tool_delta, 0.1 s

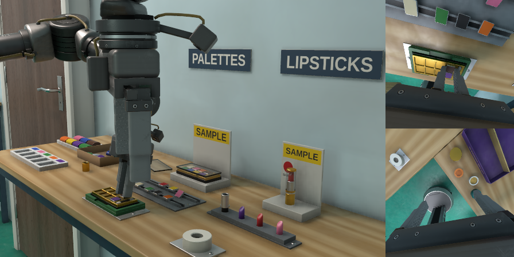R -71 124 483, 0 100 0, 29 0 -96, 110. L -156 325 946, -17 98 -14, 65 0 -76, 19. Camera 1207, 0 19 98, 100 0 0

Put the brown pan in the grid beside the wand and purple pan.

R500500500500500500500 L500500501500500500510
